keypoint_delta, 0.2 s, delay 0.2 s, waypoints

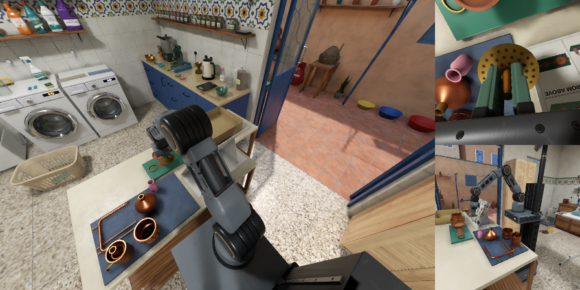R -276 600 502, -9 99 14, 83 0 56, 13. Base. Camera 1613, 0 72 70, 100 0 0

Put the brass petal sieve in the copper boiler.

R509482576518499517502499491 B500500500
